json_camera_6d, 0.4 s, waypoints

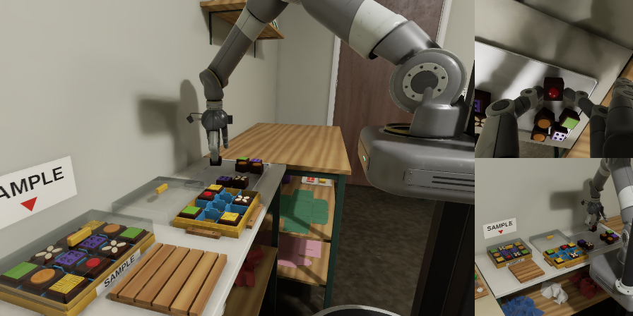R -82 -12 1021, 0 95 31, 4 -31 95, 36, tips 0 -31 176, 30 114 166, 0 28 178, -30 115 166. Camera 336, 0 -96 -28
{"arm": {"position": [-0.082, -0.012, 1.021], "rotation": [-0.999, -0.012, 0.037, 0.039, -0.314, 0.949], "gripper": 0.036, "thumb": [0.000, -0.031, 0.176], "index": [0.030, 0.114, 0.166], "middle": [0.000, 0.028, 0.178], "ring": [-0.030, 0.115, 0.166]}}

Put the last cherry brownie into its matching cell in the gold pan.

{"arm": {"position": [-0.070, -0.022, 0.956], "rotation": [-0.991, 0.036, -0.130, -0.134, -0.311, 0.941], "gripper": 0.020, "thumb": [0.000, -0.028, 0.175], "index": [0.030, 0.113, 0.167], "middle": [0.000, 0.023, 0.176], "ring": [-0.030, 0.106, 0.170]}}
